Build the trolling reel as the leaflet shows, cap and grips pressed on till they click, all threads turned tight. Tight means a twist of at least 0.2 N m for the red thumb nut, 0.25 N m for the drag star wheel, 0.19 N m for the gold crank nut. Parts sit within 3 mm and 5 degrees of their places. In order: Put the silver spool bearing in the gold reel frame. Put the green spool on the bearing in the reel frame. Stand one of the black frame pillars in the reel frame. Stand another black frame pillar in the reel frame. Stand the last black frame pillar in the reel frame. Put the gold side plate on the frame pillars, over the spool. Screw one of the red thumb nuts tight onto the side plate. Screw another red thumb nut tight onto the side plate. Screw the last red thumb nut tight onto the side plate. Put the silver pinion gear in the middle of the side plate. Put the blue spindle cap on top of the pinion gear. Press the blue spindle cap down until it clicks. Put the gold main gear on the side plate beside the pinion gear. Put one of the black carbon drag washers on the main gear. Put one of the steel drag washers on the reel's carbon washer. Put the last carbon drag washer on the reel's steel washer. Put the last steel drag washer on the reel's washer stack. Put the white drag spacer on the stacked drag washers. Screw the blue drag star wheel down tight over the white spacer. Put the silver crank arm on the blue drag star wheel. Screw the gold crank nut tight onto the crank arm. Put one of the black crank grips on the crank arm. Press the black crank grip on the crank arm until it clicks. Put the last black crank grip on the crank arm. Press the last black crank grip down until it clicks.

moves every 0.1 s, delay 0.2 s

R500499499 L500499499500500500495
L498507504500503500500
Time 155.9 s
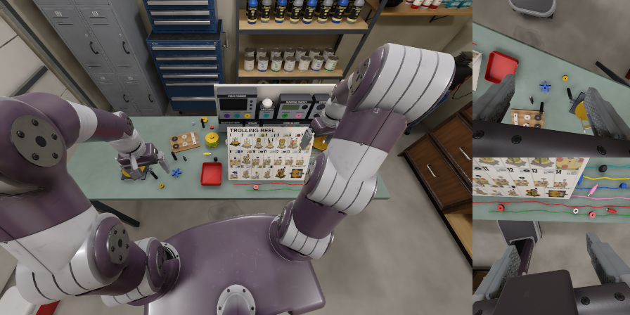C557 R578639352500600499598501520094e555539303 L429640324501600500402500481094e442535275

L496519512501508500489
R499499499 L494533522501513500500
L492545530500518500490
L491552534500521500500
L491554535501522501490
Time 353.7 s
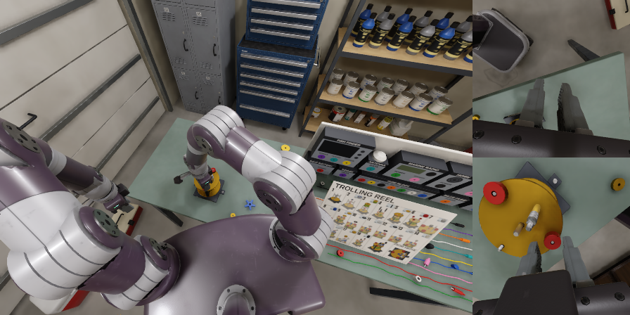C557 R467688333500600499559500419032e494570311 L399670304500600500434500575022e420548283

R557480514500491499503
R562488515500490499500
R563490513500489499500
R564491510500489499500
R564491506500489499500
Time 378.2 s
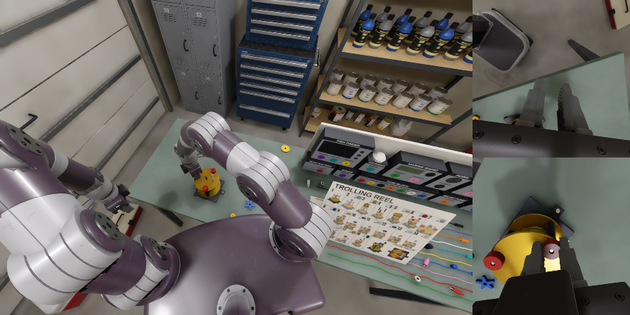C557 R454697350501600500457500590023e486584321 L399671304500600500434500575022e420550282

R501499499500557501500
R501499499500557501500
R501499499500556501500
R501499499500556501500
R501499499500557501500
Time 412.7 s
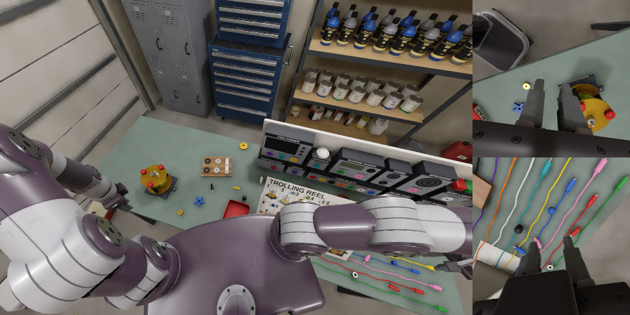C557 R668681256500600500540501408034e612581263 L399668304500600500434500575022e422549281

R497555500
R497553500
R497543500
R498531500
R498516500
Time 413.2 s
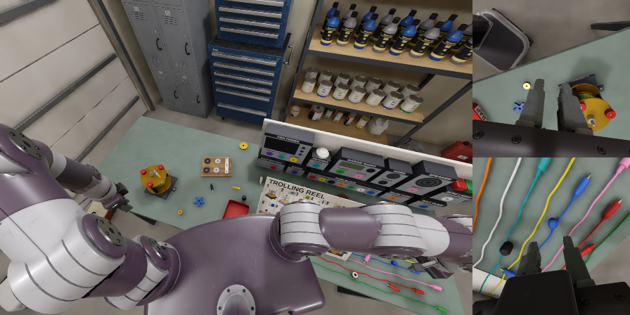C557 R666708256499600500540501408034e617600262 L399668304500600500434500575022e421549281

hold
R499499500
hold
R500500500
R504506500
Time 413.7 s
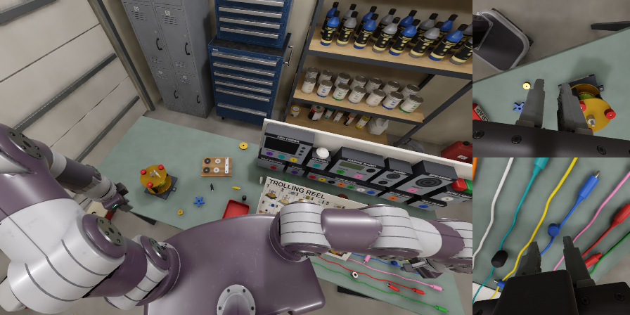C557 R666714256500600500540500408034e617607262 L399668304500600500434500575022e421549281

R508513499500501499500
R506515499
R502515500
R500514500
R498512500
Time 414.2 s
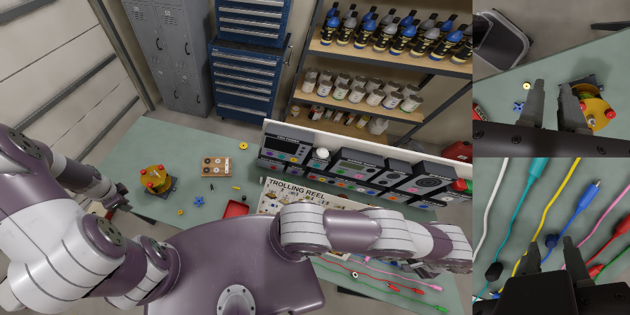C557 R669719256500600500539500408034e617614262 L399668304500600500434500575022e421549280

R499507500
hold
hold
hold
hold
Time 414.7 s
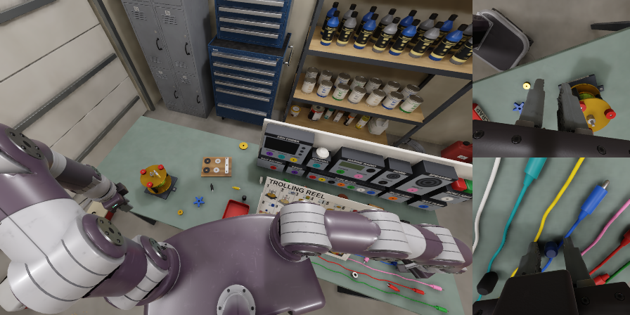C557 R669724256500600500539500408034e617620262 L399668304500600500434500575022e421549281

hold
R499498500
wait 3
R498499500500500500466
L499500500
hold
hold
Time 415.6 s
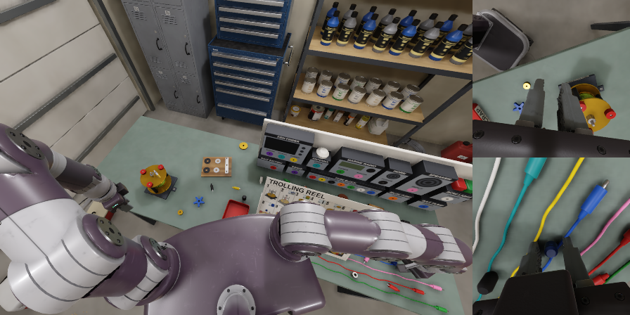C557 R669724256500600500539500408018e617620262 L399668304500600500434500575022e421549281

R499491501
R498477503
R492463511499499500500
R484454524
R477451535500500501500
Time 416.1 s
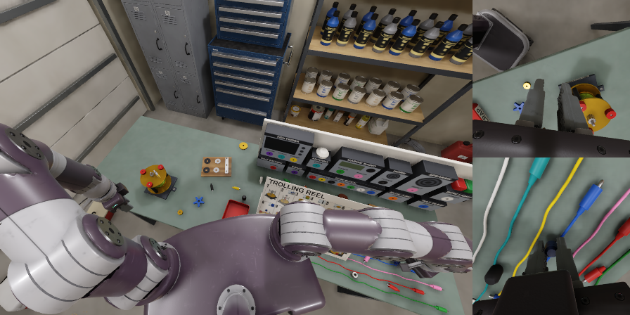C557 R668718257501600500539500408017e617615262 L399668304500600500434500575022e421549281

R474452540
R473454541
R473454542
R471457543
R468462544
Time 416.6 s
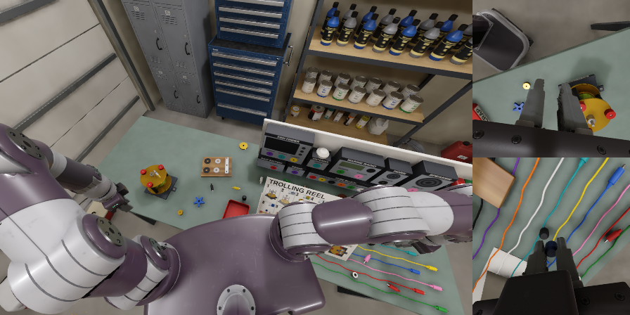C557 R657693276501600499539499408017e612585273 L399668304500600500434500575022e421549280

R463468545501501501500
R459473546
R455478545
R451482543
R448484540
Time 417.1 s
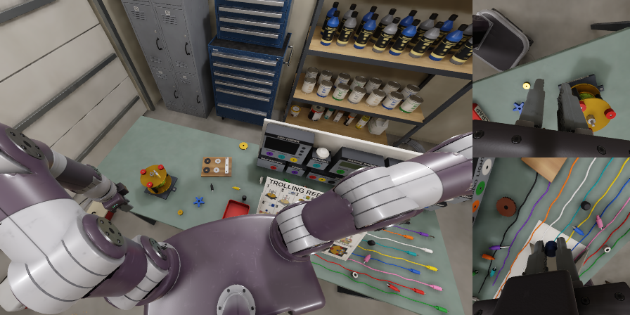C557 R639676300501600499539499408017e599565287 L399668304500600500434500575022e421549280

R446486538
R444486535
R442486531501501502500
R441486528
R439487525
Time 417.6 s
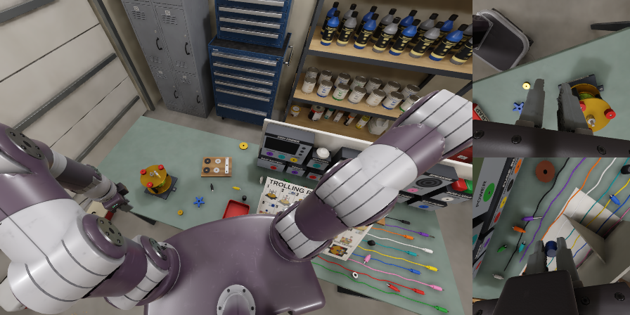C557 R611668320501600499539499408017e581554298 L399668304500600500434500575022e422549280

R438486521
R437486517
R435487513
R434487509
R434487505501501502500
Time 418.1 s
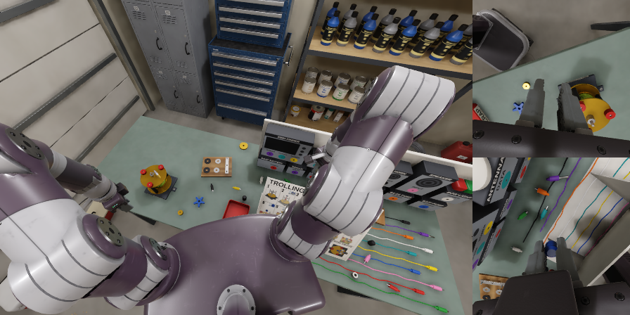C557 R579661333501600499538499407017e561545301 L399668304500600500434500575022e422549280

R434487503
R434488500
R434490497
R435495494
R436502491
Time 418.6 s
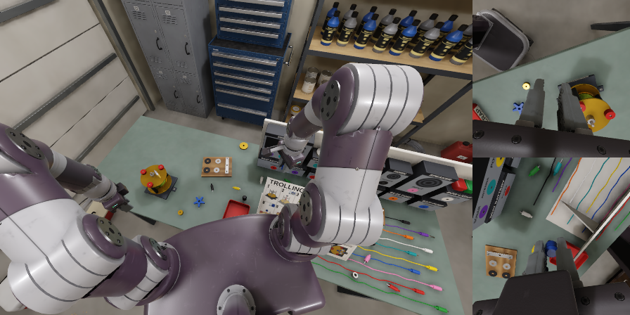C557 R545654335502600500537499407017e543540296 L399668304500600500434500575022e422549280

R441516488
R449534487
R456546487500501503500
R459550488
R464545489
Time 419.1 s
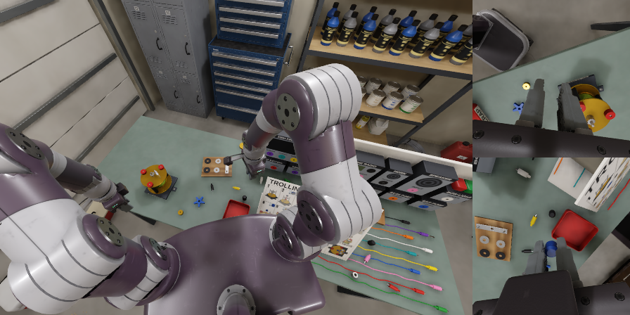C557 R515664331502600500537499407017e529543300 L399668304500600500434500575022e422549280

R471536490
R482523493
R493510496
R499502498
hold
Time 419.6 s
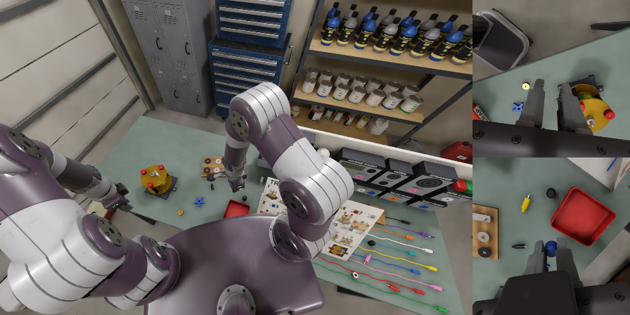C557 R500682326500600500536500407017e512558310 L399668304500600500434500575022e423549280

hold
hold
hold
R502500499
hold
hold
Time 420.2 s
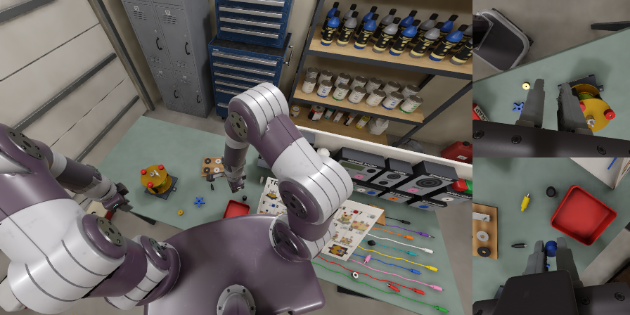C557 R500683326500600500536500407017e512558311 L399668304500600500434500575022e422549280

hold
hold
B503506500
B509516500
B516527500
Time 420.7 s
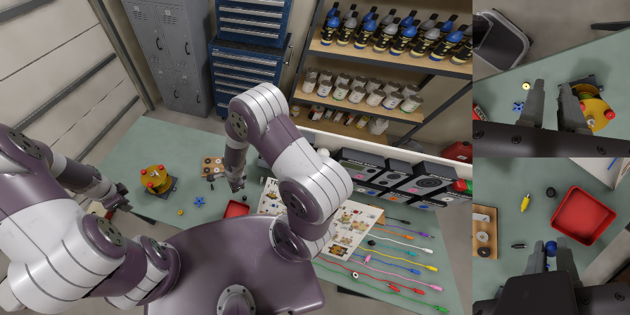C557 R500683326500600500536500407017e512558311 L399668304500600500434500575022e422549280

B522537500
B526545500
B529551500
B531554500
B532555500
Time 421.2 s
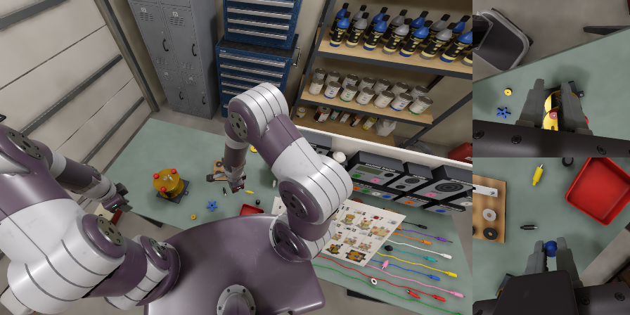C557 R499683326500600500536500407017e514558310 L399668304500600500434500575022e424549279

B531553500
B528549500
B524543500
B520535500
B514524500
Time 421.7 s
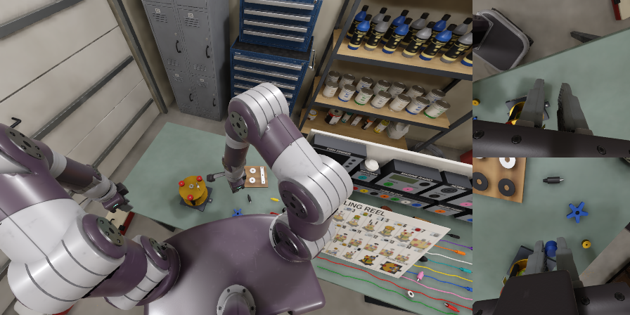C557 R500683326500600500536500407017e515558309 L400669304500600500434500575022e426549279

B507513500
hold
hold
hold
hold
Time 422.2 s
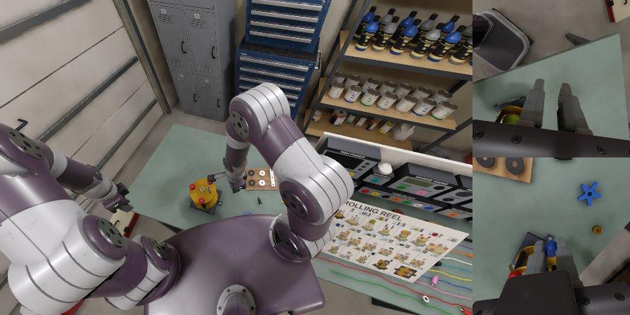C557 R501683326500600500536500407017e513558310 L400668303500600500434500575022e424548279

hold
hold
hold
hold
hold
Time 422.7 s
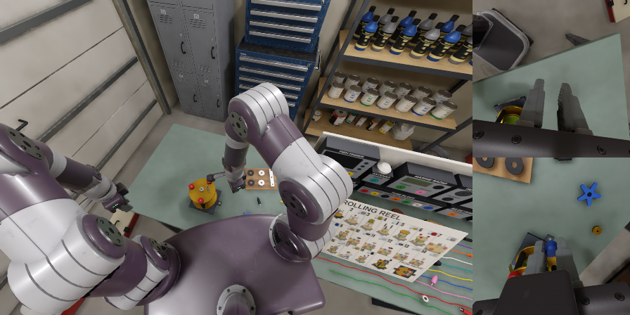C557 R500683326500600500536500407017e512558310 L399668304500600500434500575022e423549280

R490496500
R477492502
R463488503
R453485503
R448483504
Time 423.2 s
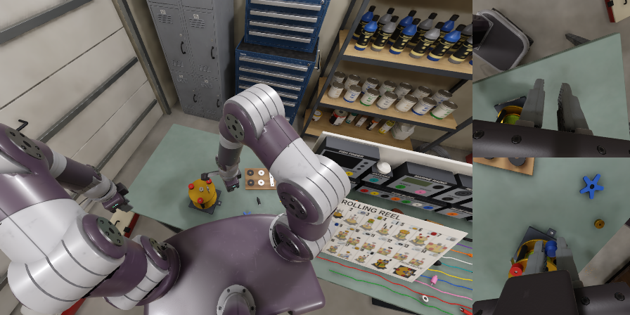C557 R493681327500600500536500407017e509558309 L399668304500600500434500575022e422549280

R448485504
R453495504
R460507503
R476517502
R492522501
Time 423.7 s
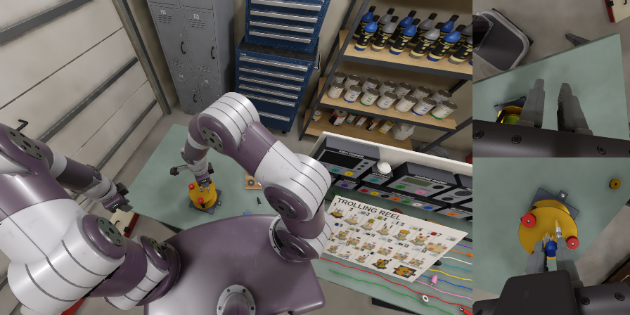C557 R467676330501600500536500407017e499560306 L399668304500600500434500575022e422549280

R501515500
R502505499
hold
hold
R501504498
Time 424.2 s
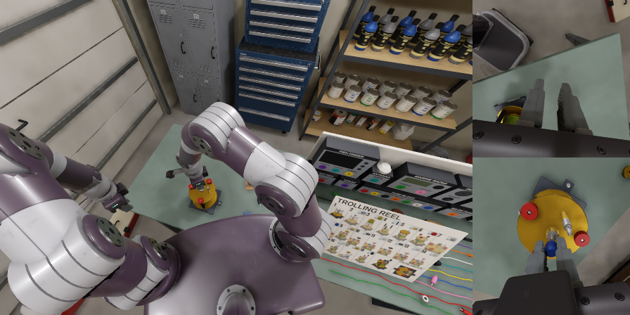C557 R463683330500600500536500407017e493567308 L399668304500600500434500575022e422549280

R502509498
R502510498
R502509499
R501509499
R501508500
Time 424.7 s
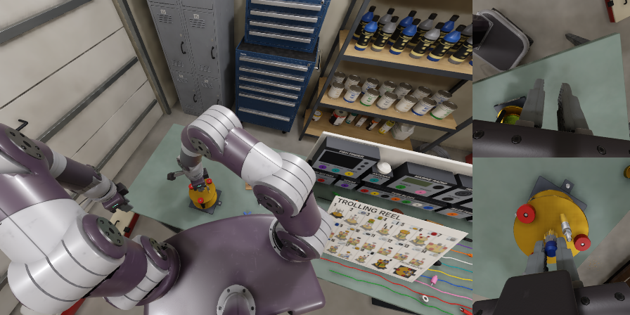C557 R463687330500600500536500407017e492569308 L399668304500600500434500575022e422549280

hold
R501501499
hold
hold
R502501499500500500510
R502501499500500500509
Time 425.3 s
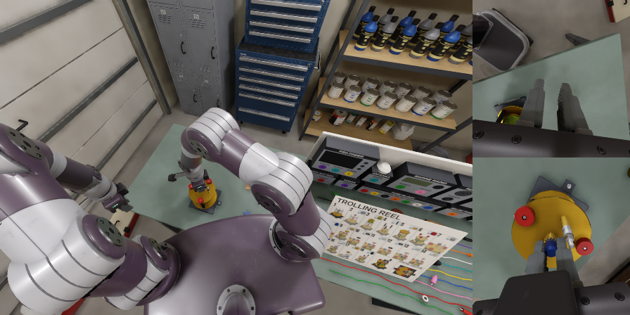C557 R463689330500600500536500407017e490571309 L399668304500600500434500575022e422549280

hold
hold
R501494499
R501485499
R501484499500500500474
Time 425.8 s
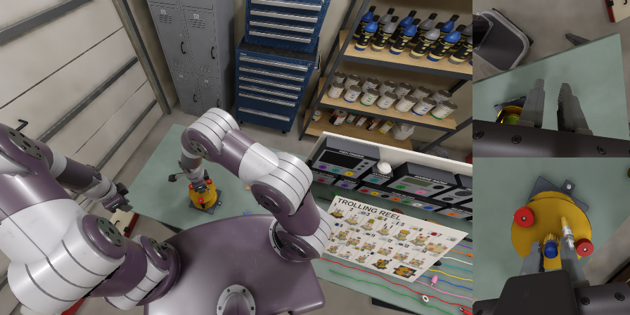C557 R463689330500600500536500407026e491571309 L399668304500600500434500575022e422549280

R501491499
hold
R501499500
R501501500
R502503499
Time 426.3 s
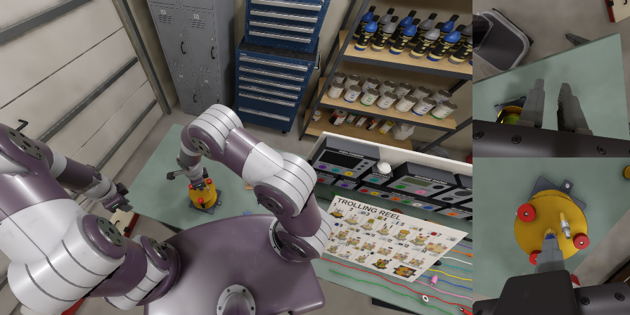C557 R463685330500600500536500407000e492568308 L399668304500600500434500575022e422549280

R502505499
R501506499
R501509499
R501511499
R501512500
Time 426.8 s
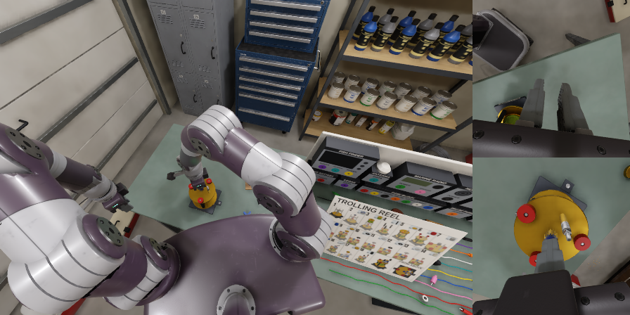C557 R462686330500600500536500407000e491569309 L399668304500600500434500575022e422549281

hold
hold
hold
R501505500
R501498499500500500526
R501497499
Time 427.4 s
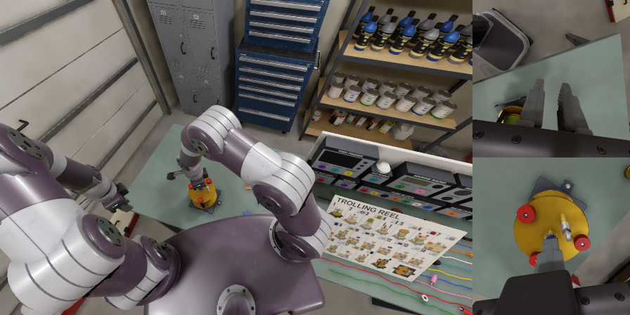C557 R462686331500600500536500407000e491569309 L399668304500600500434500575022e422549281

R501497500500500501500
hold
R502499499
R501506499
R501512499
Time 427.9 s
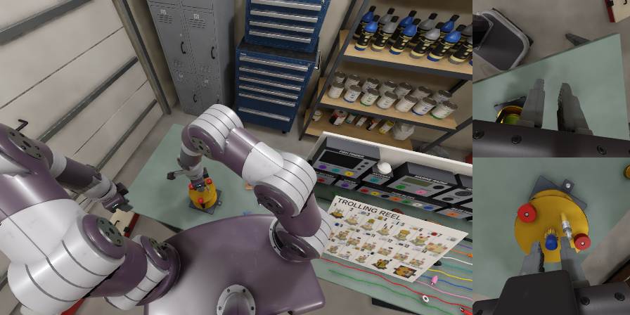C557 R463685330500600500536500407026e492568308 L399668304500600500434500575022e422549280

R501509499
R501503499
hold
R502499499
R501499500500500500482
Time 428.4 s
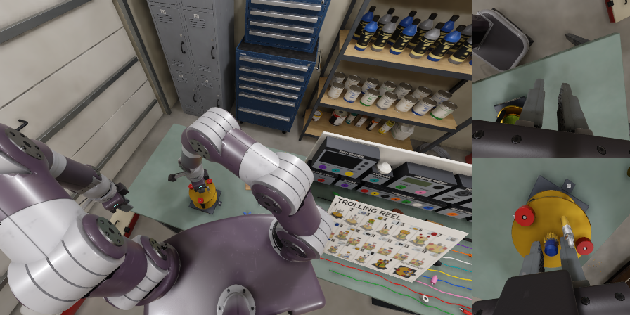C557 R463689330500600500536500407026e491571309 L399668304500600500434500575022e423549280

hold
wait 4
R501499499
R501498499
hold
hold
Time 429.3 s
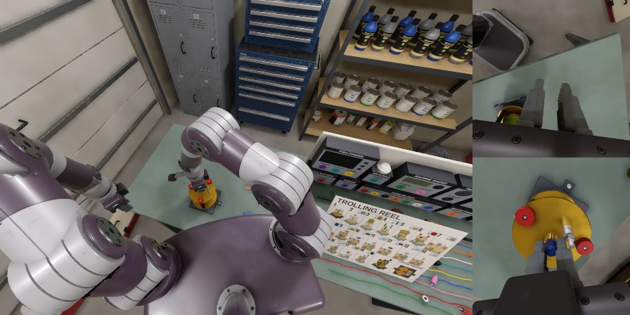C557 R463689330500600500536500407017e491571309 L399668304500600500434500575022e422549280

R501497499500500500510
R501497499500500500507
hold
R502500499
R502492499
R502478499
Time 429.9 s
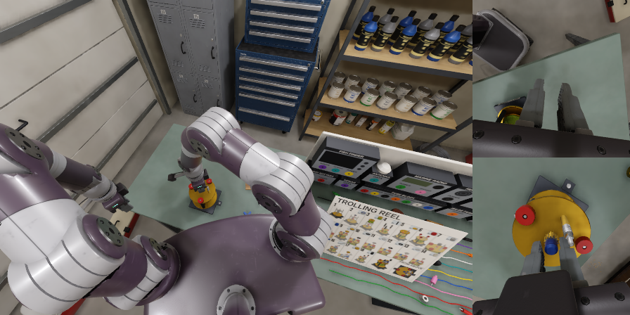C557 R463688330500600500536500407024e491570309 L399668304500600500434500575022e422549280

R506465502500500500503
R515457507500501500500
R529466515500501500509
R545490524500502500500
R554510530500502499504
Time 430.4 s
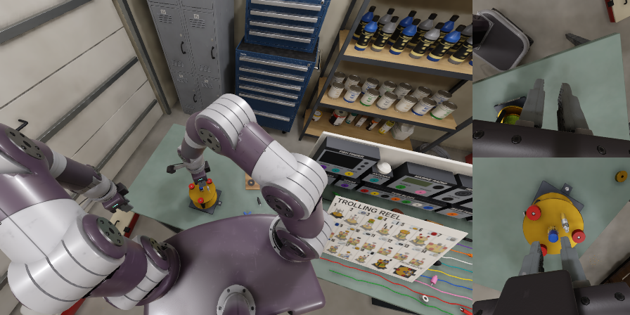C557 R467673333499600501536501407033e497561306 L399668304500600500434500575022e423549280

R556518532500502499500
R556520532500502499504
R556520531
R555520530501502499504
R556520530
